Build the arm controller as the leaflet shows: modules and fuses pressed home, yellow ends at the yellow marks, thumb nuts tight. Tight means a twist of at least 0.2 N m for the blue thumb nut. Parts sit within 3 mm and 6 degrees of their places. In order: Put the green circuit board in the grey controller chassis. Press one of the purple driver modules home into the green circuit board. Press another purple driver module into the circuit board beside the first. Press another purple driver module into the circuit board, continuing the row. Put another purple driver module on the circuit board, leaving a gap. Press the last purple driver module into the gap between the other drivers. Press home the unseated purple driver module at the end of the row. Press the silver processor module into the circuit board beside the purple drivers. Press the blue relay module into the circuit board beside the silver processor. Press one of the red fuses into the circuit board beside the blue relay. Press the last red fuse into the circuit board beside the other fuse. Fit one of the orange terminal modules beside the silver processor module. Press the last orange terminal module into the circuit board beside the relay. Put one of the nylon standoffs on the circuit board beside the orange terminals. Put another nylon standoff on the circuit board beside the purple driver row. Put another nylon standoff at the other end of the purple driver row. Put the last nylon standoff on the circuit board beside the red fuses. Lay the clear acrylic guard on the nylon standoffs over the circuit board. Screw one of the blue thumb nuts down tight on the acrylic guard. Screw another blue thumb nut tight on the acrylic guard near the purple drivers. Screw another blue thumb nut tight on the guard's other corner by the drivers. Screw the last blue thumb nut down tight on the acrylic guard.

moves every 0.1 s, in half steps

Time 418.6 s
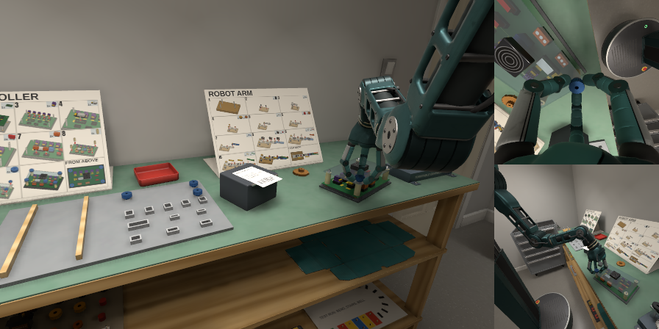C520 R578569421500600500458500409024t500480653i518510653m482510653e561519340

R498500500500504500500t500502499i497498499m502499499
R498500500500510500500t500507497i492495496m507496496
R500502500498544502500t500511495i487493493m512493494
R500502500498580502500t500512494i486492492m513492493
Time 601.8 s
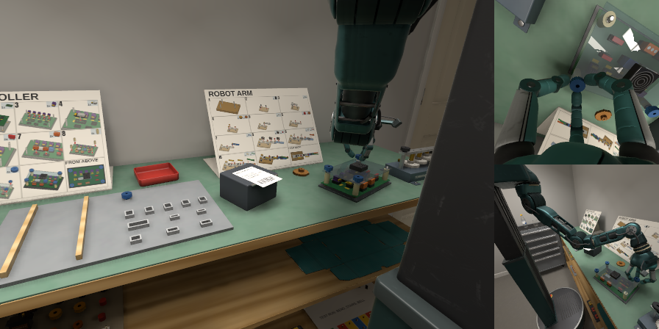C520 R595569468500600500422500437027t500479651i520511651m482510651e559529398

R503500500502448501500
hold
R500500500500498500500
hold
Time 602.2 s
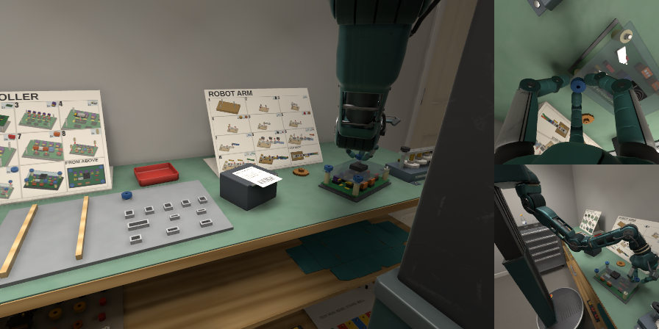C520 R595569469500600500439500421027t500479651i520511651m482510651e560530396

Rt500500501i500500501m500500501
R500502500500502500500t500502501i502501501m502499501
R500502500500504500500m502499501
R498500499500506500500i500500501m500500501
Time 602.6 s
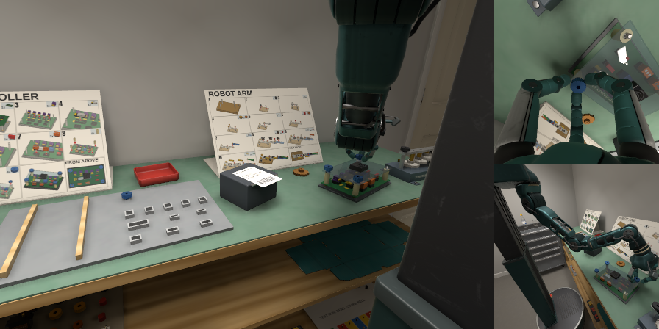C520 R595569469500600500438500422026t500480652i521512652m483510652e560530396

Rt500506497i489494495m509495495
R500500500500504500500t500518491i474485486m523487486
R500500500500510500500t500522488i470483480m528484480
R500498500500536500500t500522487i470483479m529483479
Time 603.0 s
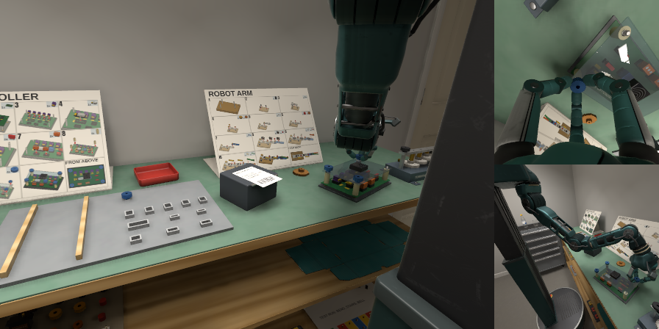C520 R595569468500600500435500424020t500483651i518510651m485509651e560530396

R500498500500564500500t500522487i469482478m530483478
R498498499500578500500t500523486i467481476m530482477
R501498496498582499500m527484479
R501498496498582499500t500523487i468481477m525485481
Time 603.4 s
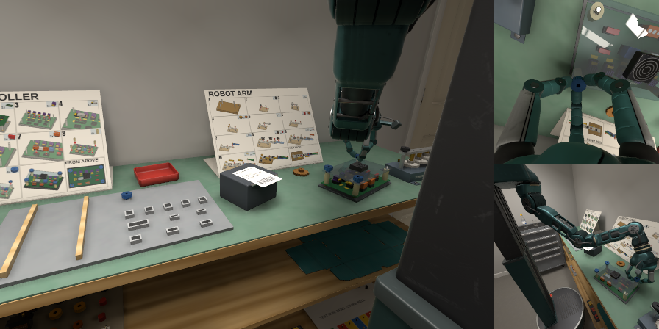C520 R595569469500600500405500469018t500484651i519511652m488507650e558525402

R501498496500576500500
R499498494500550500500t500521488i469482479m524486483
hold
Rt500521488i470482480m524487483
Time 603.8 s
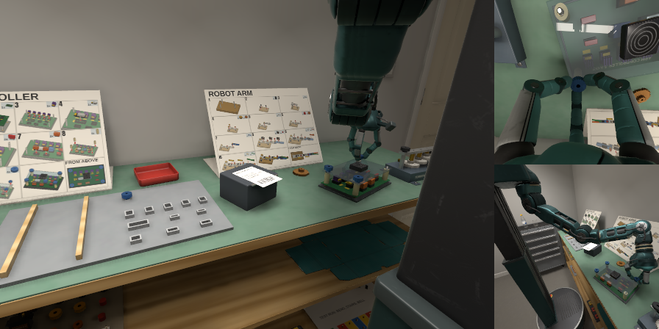C520 R596569469500600501400500505019t500483651i518511652m487507651e558519406

Rt500520488i471482480m523487483
R498498496499502502500t500520489i472483481m523487484
R498498496499512502500i472483481m523487484
R498498496500522500500i472482481
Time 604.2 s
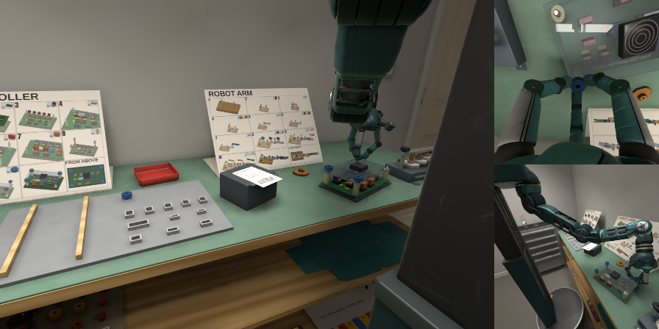C520 R596569468500600500401500511019t500483651i518510651m486508651e558518407

R497498498500526500500
R498498499500524500500i473483481
R498500499500516500500i474483482
Ri474483482
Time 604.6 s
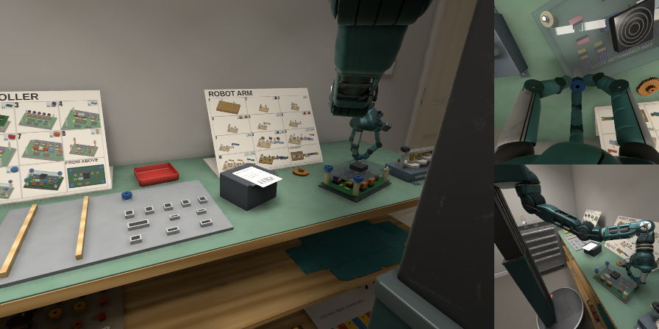C520 R596569468500600501403500524019t500483651i517510651m486508651e559514409

Rt500520489i474483482
Ri474483482
Rt500515492i480487488m519490489
Rt500505498i493495497m507496497
Rt500499500i501500500m499500500
Rt500499500
Rt500499500i501501500m499501500
Rt500499500i502501500m499501500
Rt500498500i502501500m498501500
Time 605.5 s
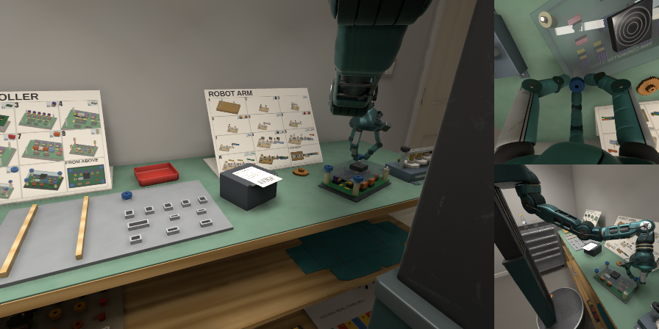C520 R595569468500600500403500524025t500479652i520511652m483510652e558514409

R500498500t500499499
Rt500499499i499500500
Rt500499500m498501500
Rt500498501i500500501m497502500
Rt500498501i501501500
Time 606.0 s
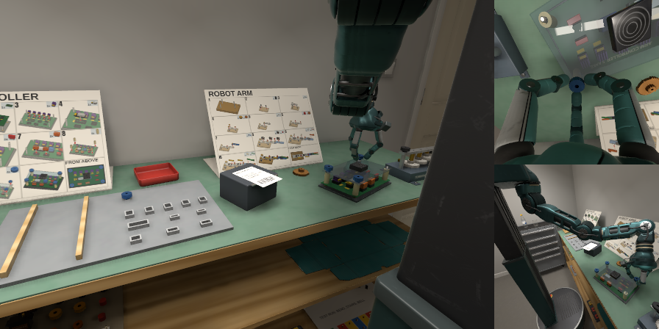C520 R595569468500600500403500524028t500478652i520512652m481511652e559514409

Rt500498501m498501501
hold
R497496500
R493478500500496500500t500499500
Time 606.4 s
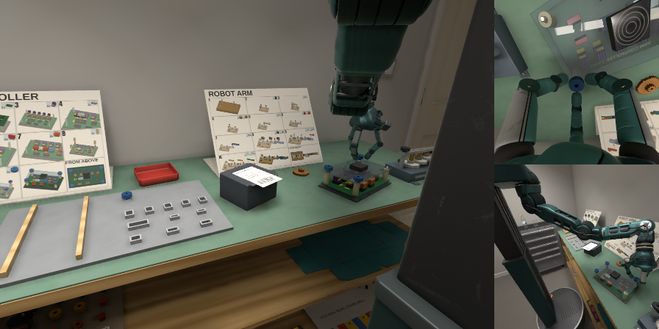C520 R595568468500600500403500524032t500476652i521512652m479512653e558514409

R484462495500490500500
R454466488500476500500
R423482479499462502500
R399494474497454500500
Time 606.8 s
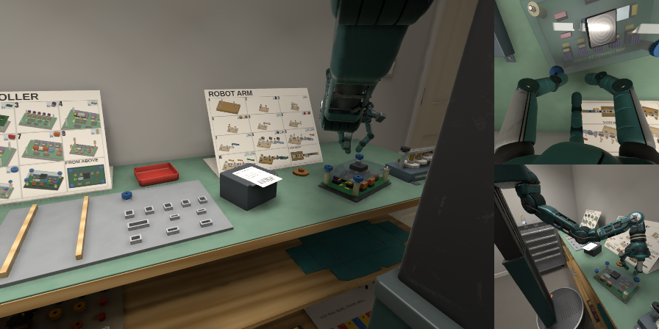C520 R583562465500600500400500503033t500475652i521512652m479512653e553522405

R392500474498450499500
R386502474500448500500
R385502473499448502500
R383500472499448502500
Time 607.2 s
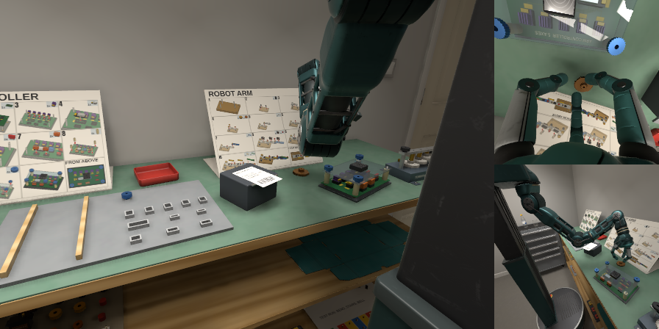C520 R558562460501600500406501465033t500475652i521512652m479512653e540535396

R381500472499448502500
R377502470499448502500
R376502469499450502500
R373500466499450502500
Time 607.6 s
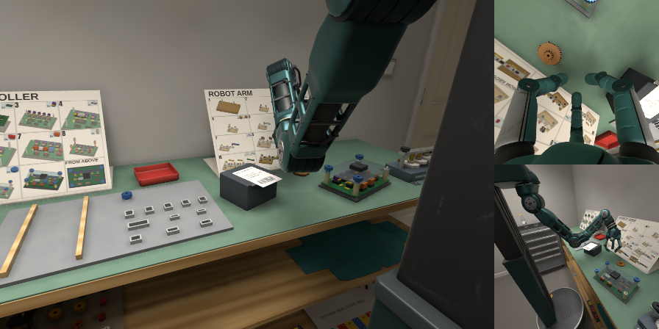C520 R531562453501600500427500432033t500475652i521512652m479512653e529541388

R371500465499448502500
R368500463500448500500
R367500460500450500500
R367500457499450502500
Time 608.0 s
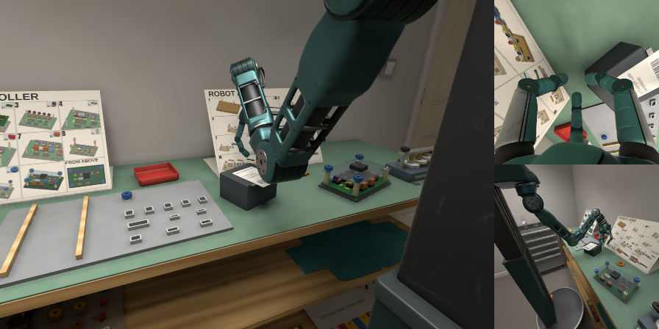C520 R503562444501600500458501409033t500475652i521512652m479512653e518544381

R364500455499448502500
R363500452500448503500
R363500449500448503500
R363500446499450502500
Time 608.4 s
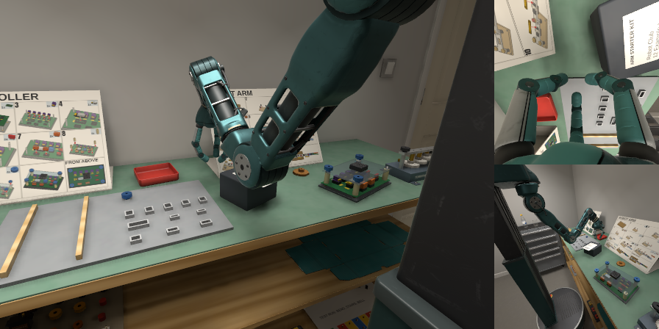C520 R473562434501600501497501400033t500475652i521512652m479512653e507544375

R361500442499450502500
R363500439499448502500
R363500436499448502500
R362500433500450503500
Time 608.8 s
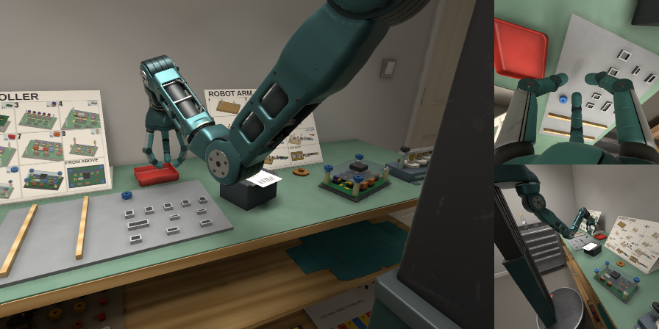C520 R442562420501600500535500406033t500475652i521512652m479512653e495540370

R369498434500452503500
R394498445499460502500
R423500459499470502500
R460500480500484503500
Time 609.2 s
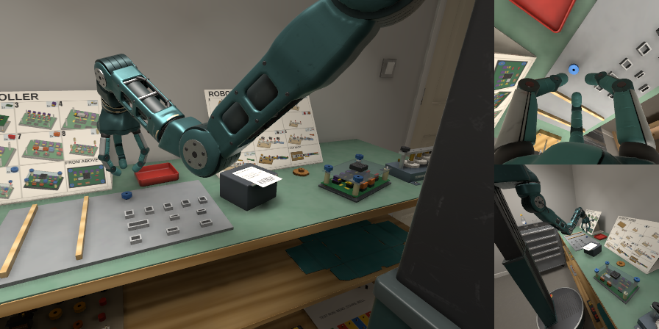C520 R422562409501600500559500419033t500475652i521512652m479512653e484534366

hold
hold
R502500501499500502500
hold
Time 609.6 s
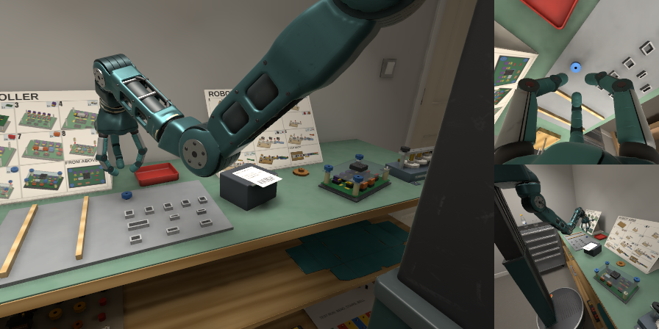C520 R421562409500600500560500420033t500475652i521512652m479512653e484534366

R500500500
R500504500
R500524503500490500500
R499546504500482500500
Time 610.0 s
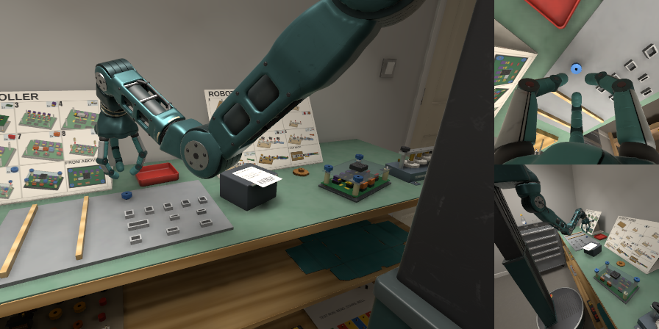C520 R421566409500600500563500423033t500475652i521512652m479512653e485534366

R499556504500478500500
R499554504500478500500
R502546501500486500500
R500536500
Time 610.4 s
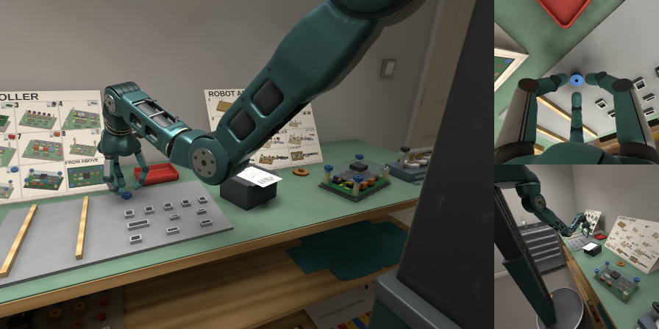C520 R421577410501600500573500431033t500475652i521512652m479512653e488537366

R500530500
R501526498
R501516498
hold
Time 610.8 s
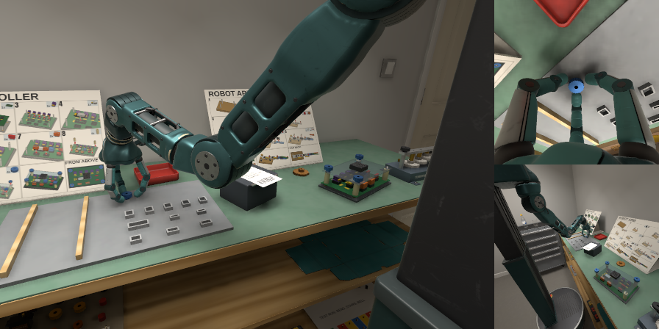C520 R421581409500600500572500431033t500475652i521512652m479512653e489538365

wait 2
R500500500
Rt500505500i497498500m504497500
R499500502
Rt500505500m505497500
Rt500505500i497498501m505497500
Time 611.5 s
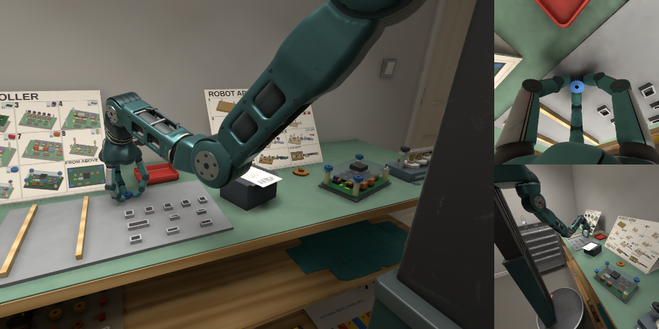C520 R421581410500600500572500431025t500480652i519511652m483510653e489538365

Rt500505500i497498501m505497500
Rt500499500i499499500m500500499
Rt500504498i495497497m506496497
Rt500508495i490494494m512493493
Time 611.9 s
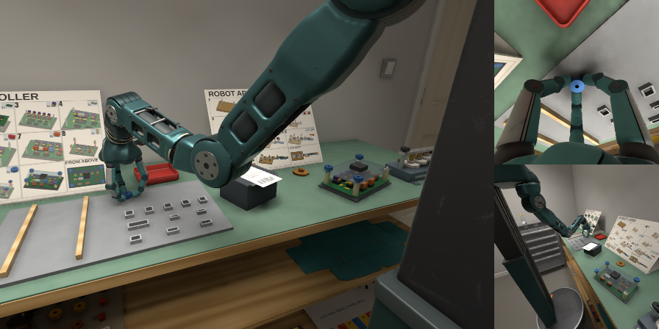C520 R421581410500600500572500431023t500480653i518510653m484510653e489538365

Rt500509496m511494494
Ri492495496m510494495
hold
hold
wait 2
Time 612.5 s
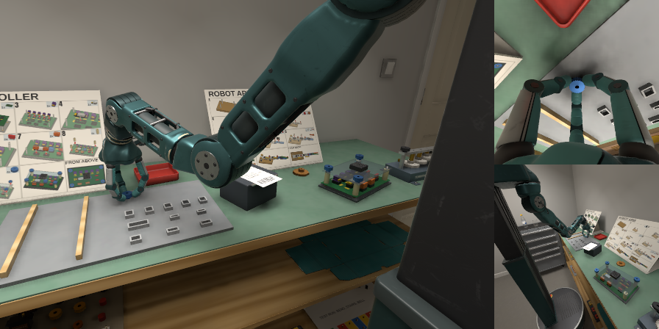C520 R421581410500600500572500431021t500482652i517510652m485509652e489538365

R500496500
R500490500
R500482500
R500476500
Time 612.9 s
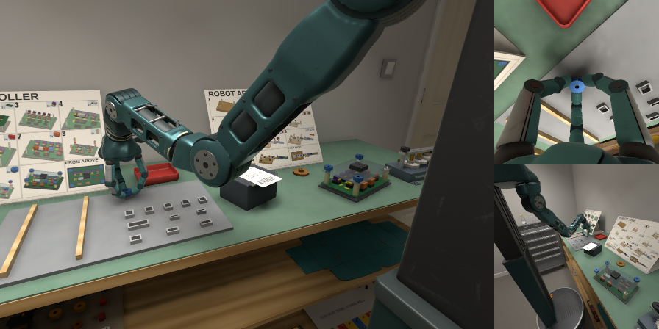C520 R421578410500600500572500431021t500482652i517510652m485509652e489538365

R501480498
R500490500
hold
R500500500
hold
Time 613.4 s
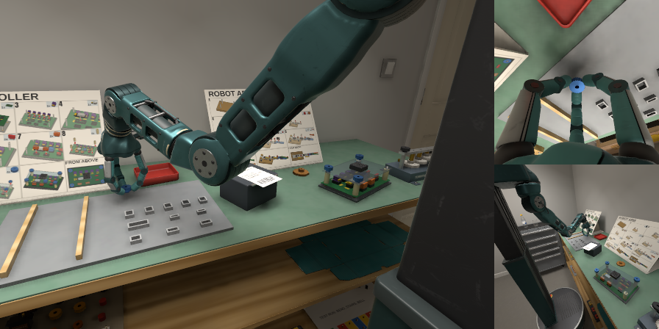C520 R421576409500600500572500431021t500482652i517510652m485509652e488537366

R500494500
R500482500e500482500
R500466500e501466498
R500458500e501458498
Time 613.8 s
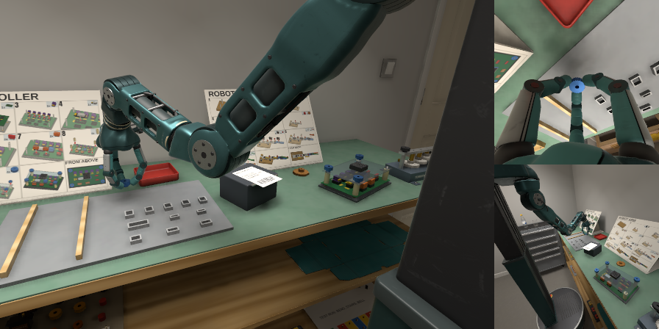C520 R421571410500600500572500431021t500482652i517510652m485509652e488534366

R501462498e503460500
R501472498e503470500
R500488500
hold
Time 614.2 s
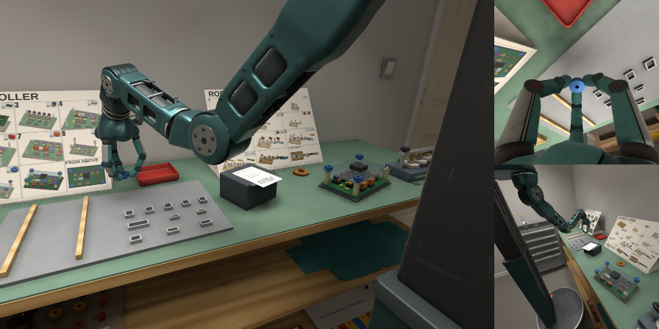C520 R421566409500600500572500431021t500482652i517510652m485509652e488527365

hold
hold
hold
R500480500
R504462501
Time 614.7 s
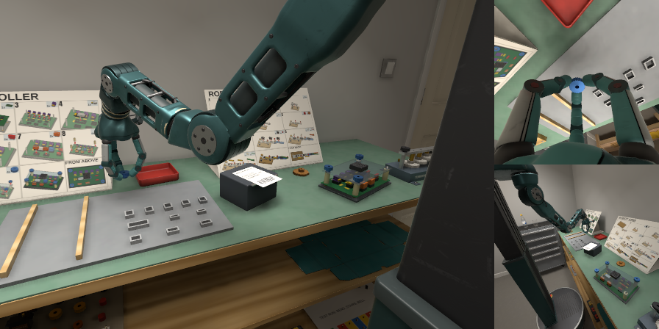C520 R421565409500600500572500431021t500482652i517510652m485509652e488527366

R524456508500506500500
R550460517500514500500
R587474528500522500500i491494495m510493495
R618492536500528500500t500509496i489493494m511492494
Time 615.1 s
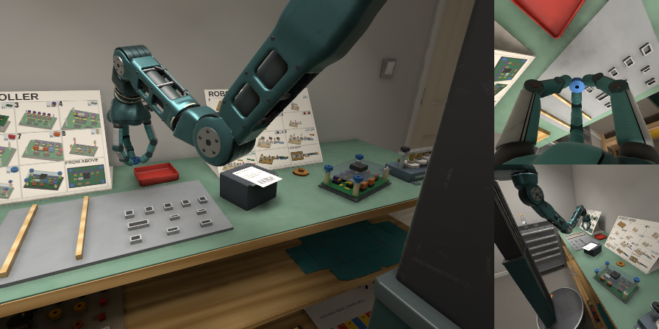C520 R431557413500600500566501425021t500482652i517510652m485509652e492530367

R634500541498532499500t500510496i488492494m513492494
R637500541498534499500i488492494m513491493
R635500540498534499500m513491493
R635502537500534497500i488492493m513491492
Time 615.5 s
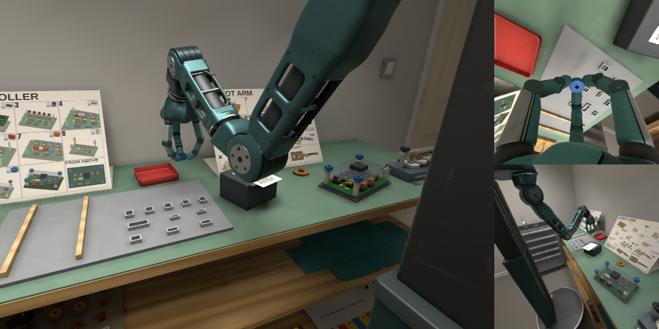C520 R457556420499600500548501412020t500482652i517510652m485509652e507537367

R637502538500534497500i488492493m513491492
R638502537500534497500
R639500535500534497500i488492494m513491493
R637500534500534497500
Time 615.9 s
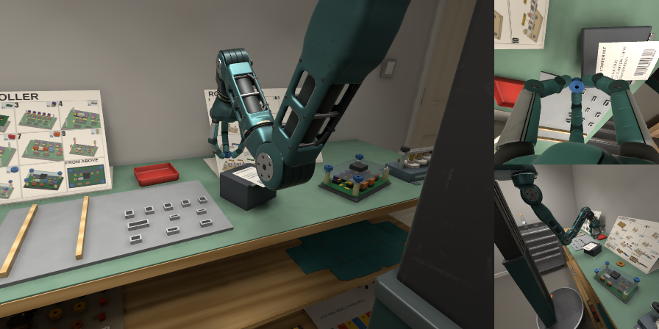C520 R490557429499600500521500402020t500482652i517510651m485509652e519541368

R637500531501534498500
R637502531501534498500t500511495m513491493
R640502531500536497500m513491493
R642500527498538499500m513491493
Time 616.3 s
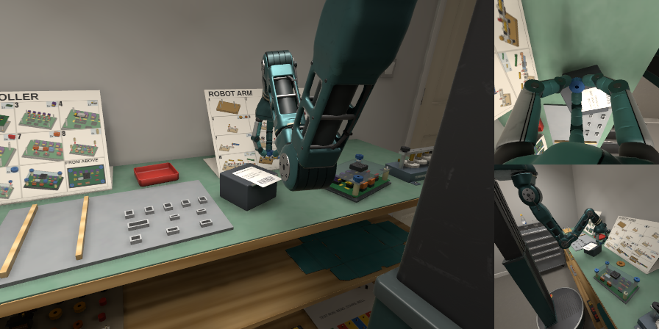C520 R520557436499600500495500400020t500482652i517510652m485509652e530542369

R641500526500538500500i488492493m513491493
R641500526501538498500i488492493m513491493
R640500523500538497500i488492493m513491493
R639500522500536497500i488492494m513491493
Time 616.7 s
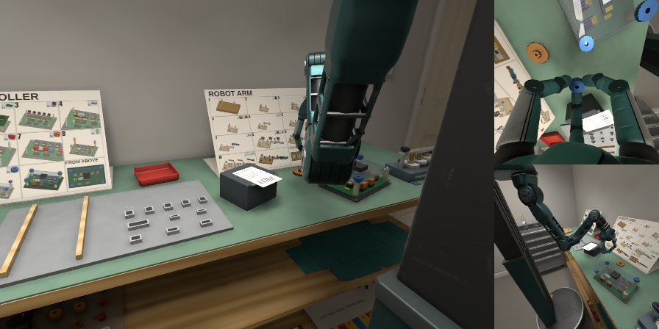C520 R551557441499600500467499406020t500482652i517510651m485509652e540540373

R634500521500534497500i488492494m513491493
R634500521500532497500i488492494m513491493
R633498523501528498500i488492494m513491493
R632498522501526498500i488492494m513491493
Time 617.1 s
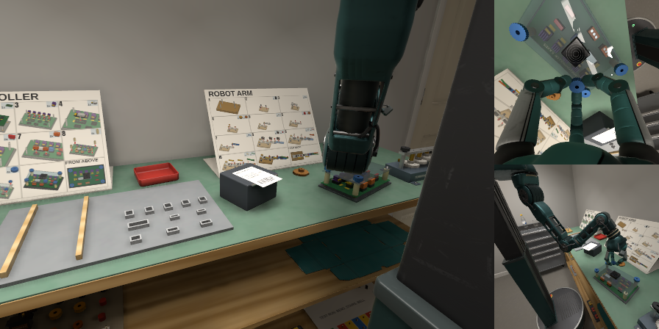C520 R580557445499600499446499416020t500482652i517510652m485509652e552536379

R631500519501528498500i488492494m513491493
R627500518502528497500i488492494m513491493
R603498513501524496500i488492494m513491493
R574498508500518497500i488492493m513491493
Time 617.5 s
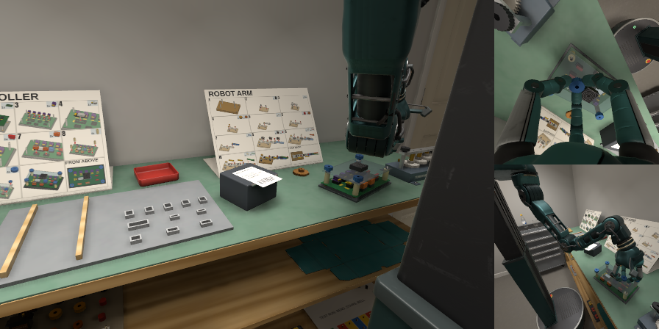C520 R606557449499600500430499428020t500482652i517510652m485509652e564528385

R538500506501510498500i488492493m512491493
R512500504501504498500i488492494m512491493
Rt500509496i490493495m510492494
Rt500507497i493494497m508493496
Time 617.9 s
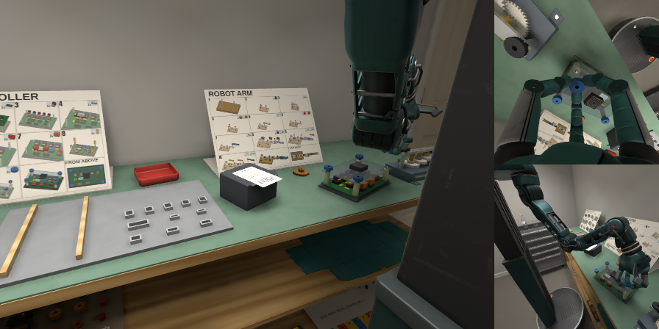C520 R611557449500600500427500432020t500482652i517510652m485509652e566526386

Ri492494496m508493496
R499508502i492494496m508493496
R498516503i492494496m509493495
R497520500i492494496m509493495
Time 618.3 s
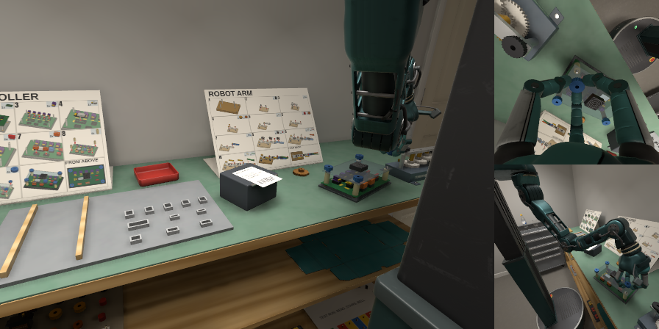C520 R611559450500600500427500432021t500482652i517510652m484509653e566526386

R497518500i492494496m509493495
R500510500i492494496m509493495
Ri492494496m509493495
Ri492494496m509493495
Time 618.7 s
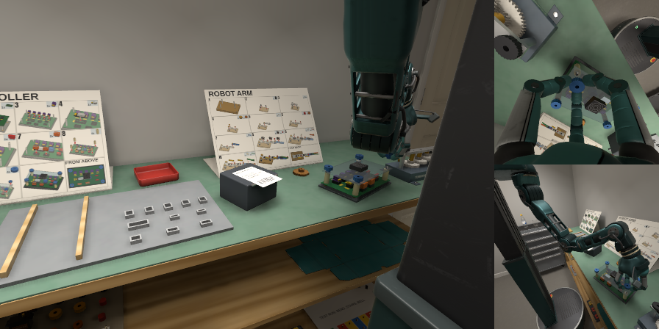C520 R611561450500600500427500432021t500482652i517510652m485509653e566527385

Ri492494496m508493496
Ri492494496m508493496
Ri492494496m508493495
R500506500i492494496m509492495
R500520500i492494496m509492495
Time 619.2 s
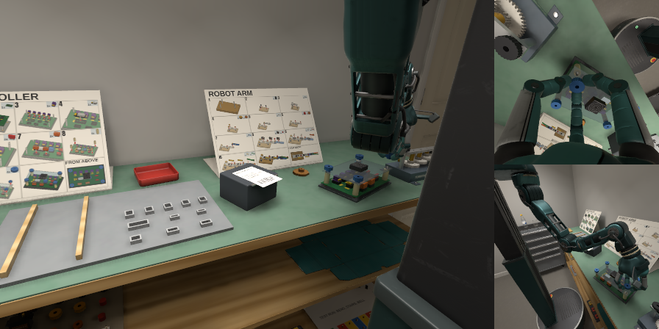C520 R611561450500600500427500432021t500482652i517510652m485509652e565527385

R500528500i492494496m508493496
R500528500i492494496m508493496
R497524500i492494496m508492496
R498518499i492494496m509492495
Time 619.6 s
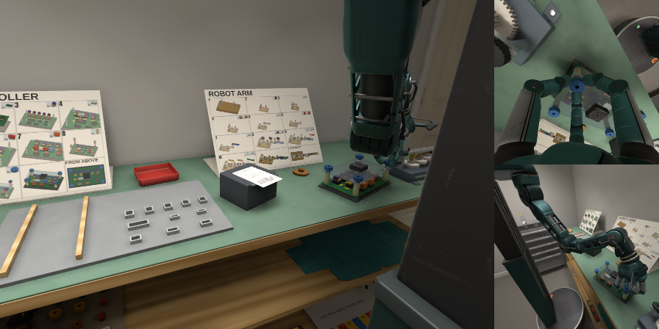C520 R610567450500600500427500432021t500482652i517510652m484509653e565529384

R500510500i492494496m509492495
Ri492494496m508493496
Rt500509497i490493495m509492495
Rt500510496i489492494m510491494
Rt500511495i487491493m512491493
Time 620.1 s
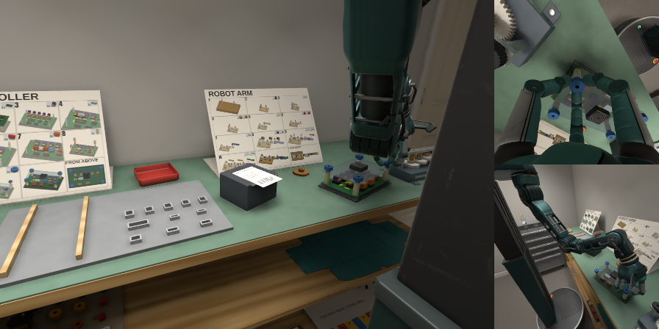C520 R611568450500600500427500432020t500482652i517510652m485509652e564529384

R500504500500524500500i487491493m512491493
R500504500500568500500i487491493m512491493
R499504502499598502500i488491493m512491493
R499504502499608502500i488491493m512491493
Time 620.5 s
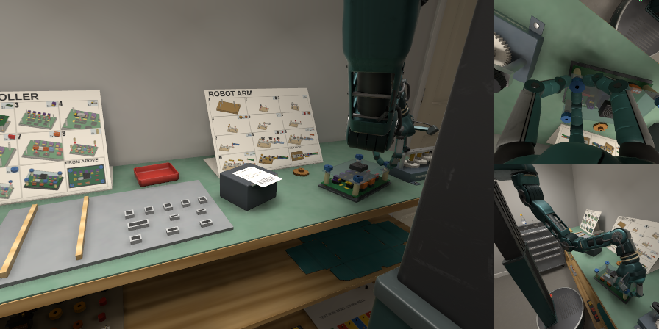C520 R611568450500600500409500459020t500482652i517510652m485509652e564526388

R499502502498610499500i488491493m511491493
R499502502498608499500i488491493m511491493
R499502502498606499500i488491493m511491493
R499502502500600500500i488491493m511491494
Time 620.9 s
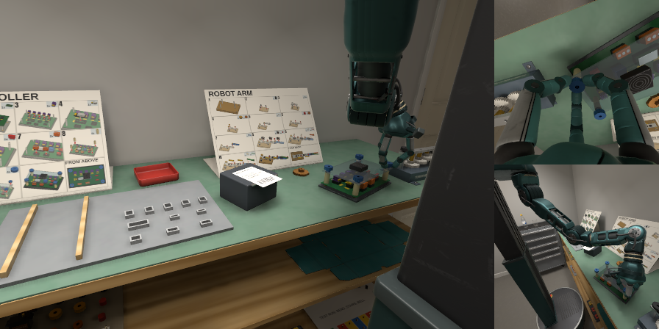C520 R611568450500600501411500546020t500482652i517510652m485508652e566515399

R499502502500584500500i488491493m511491494
R499502502497548500500i488491494m511491494
R499502502499516502500i488491494m511491494
Ri488491494m511491494
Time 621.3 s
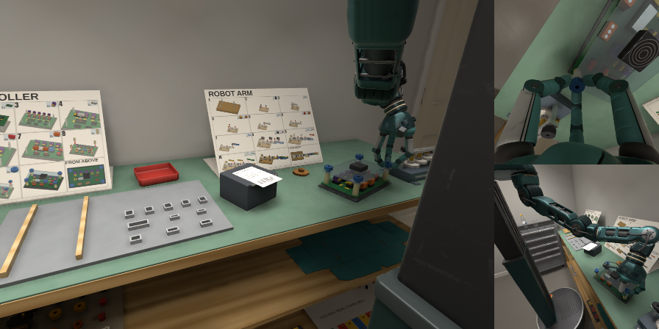C520 R611568450500600500435500576020t500482652i517510652m485509652e570504405

Ri488491493m511491494
Rt500507497i492494496m507494496
R499500502500498500500t500502499i498499499m502498499
R497500500500496500500t500499500i501500500m499500500
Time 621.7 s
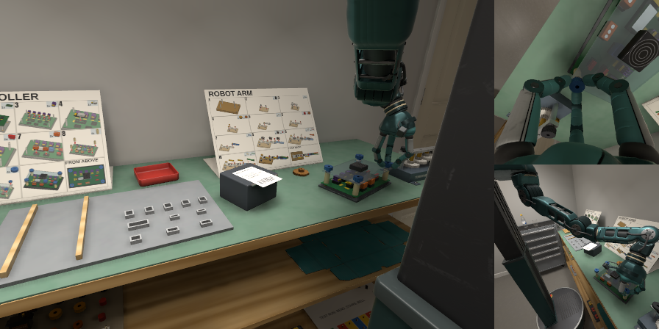C520 R611568450500600500435500576022t500481652i518510652m485509652e570504404

R497500500500496500500t500499500i501501500m499501500
R497500500500484500500t500498500i502501500m499501500
R499502502500448500500t500498500m499501500
R500500500500414500500
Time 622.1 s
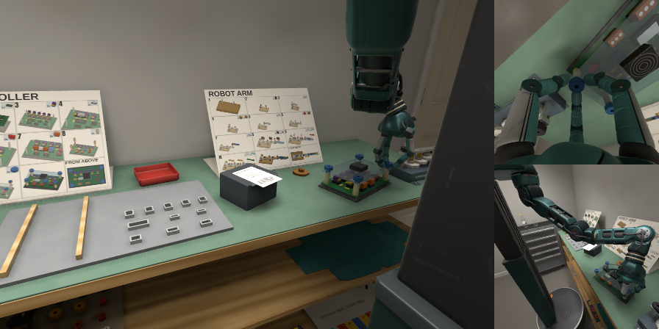C520 R611569450500600500417500556026t500478653i519511652m483510652e568510402

R498500499500398500500i499500500
R500500497500396500500m498501500
R501500498500394500500
R501500498501394498500
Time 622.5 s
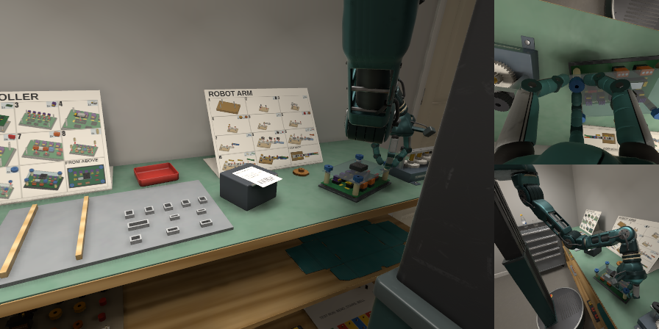C520 R611568450499600500402499480027t500478652i519511652m481511652e564524391

R501500498501394498500
R500500500501406498500
R502500501501444498500
R503500500500480500500
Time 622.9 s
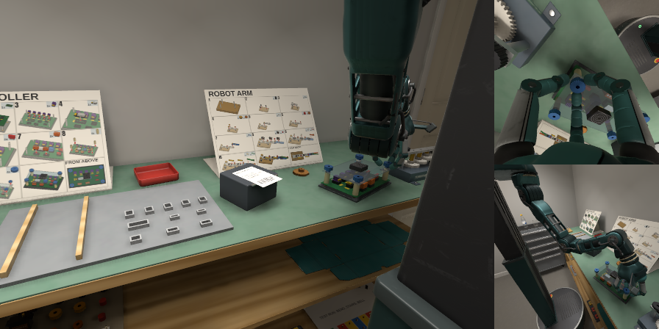C520 R611568450501600500427501432028t500478652i519511652m481511652e564529384

hold
R500500500
Rt500503500i498499500m503498500
R498500499500504500500t500505500i501500500m504498500
